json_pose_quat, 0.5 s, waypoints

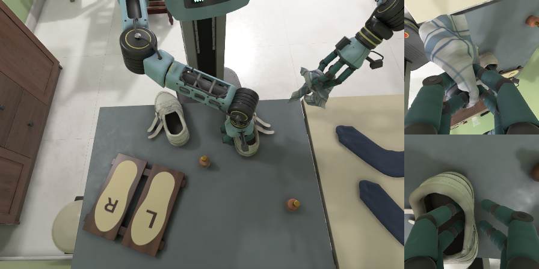R 541 -27 53, -1 0 -100, -9 -100 0, 22, tips 18 -17 131, 19 21 131, -19 19 131, -19 -19 131. L 487 240 202, 14 -55 -82, 86 -34 38, 0, tips 20 3 132, 19 -11 133, -19 0 128, -19 12 134. Base. Camera 818 -168 795, -39 4 -92, 23 97 -6
{"right": {"position": [0.541, -0.027, 0.053], "rotation": [0.000, 0.999, -0.044, -0.003], "gripper": 0.022, "thumb": [0.018, -0.017, 0.131], "index": [0.019, 0.021, 0.131], "middle": [-0.019, 0.019, 0.131], "ring": [-0.019, -0.019, 0.131]}, "left": {"position": [0.487, 0.240, 0.202], "rotation": [0.288, 0.815, 0.495, -0.086], "gripper": 0.000, "thumb": [0.020, 0.003, 0.132], "index": [0.019, -0.011, 0.133], "middle": [-0.019, 0.000, 0.128], "ring": [-0.019, 0.012, 0.134]}, "base": [0.000, 0.000, 0.000]}

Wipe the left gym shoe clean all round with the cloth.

{"right": {"gripper": 0.008, "thumb": [0.018, -0.012, 0.131], "index": [0.019, 0.013, 0.131], "middle": [-0.019, 0.009, 0.131], "ring": [-0.019, -0.009, 0.131]}, "left": {"position": [0.487, 0.240, 0.203], "rotation": [0.285, 0.817, 0.494, -0.083], "thumb": [0.019, -0.012, 0.124], "index": [0.019, 0.015, 0.120], "middle": [-0.019, 0.014, 0.121], "ring": [-0.019, -0.016, 0.119]}}
